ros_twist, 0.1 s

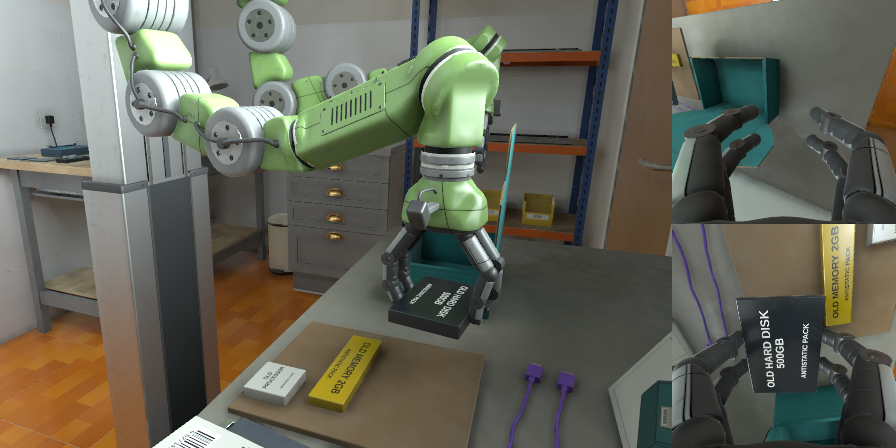R 594 -288 947, 1 0 -100, -99 15 -1, 79, tips 18 -49 147, 18 46 147, -18 46 147, -18 -49 146. L 560 208 1047, 1 -37 -93, -2 93 -37, 55, tips 18 36 146, 18 -35 146, -18 -35 146, -18 35 146. Base. Camera 682 -833 1189, -37 89 -27, 92 38 1

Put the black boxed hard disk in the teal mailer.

right_twist: {linear: {x: -0.050, y: 0.114, z: 0.038}, angular: {x: -0.03, y: 0.02, z: -0.72}}
right_gripper: {position: 0.064}
right_thumb: {thumb_x: 0.000, thumb_y: 0.000, thumb_z: 0.000}
right_index: {index_x: 0.000, index_y: 0.000, index_z: 0.000}
right_middle: {middle_x: 0.000, middle_y: 0.000, middle_z: 0.000}
right_ring: {ring_x: 0.000, ring_y: 0.000, ring_z: 0.000}
left_twist: {linear: {x: 0.000, y: 0.000, z: 0.000}, angular: {x: 0.00, y: 0.00, z: 0.00}}
left_gripper: {position: 0.055}
left_thumb: {thumb_x: 0.000, thumb_y: 0.000, thumb_z: 0.000}
left_index: {index_x: 0.000, index_y: 0.000, index_z: 0.000}
left_middle: {middle_x: 0.000, middle_y: 0.000, middle_z: 0.000}
left_ring: {ring_x: 0.000, ring_y: 0.000, ring_z: 0.000}
cmd_vel: {linear: {x: 0.000, y: 0.000}, angular: {z: 0.00}}
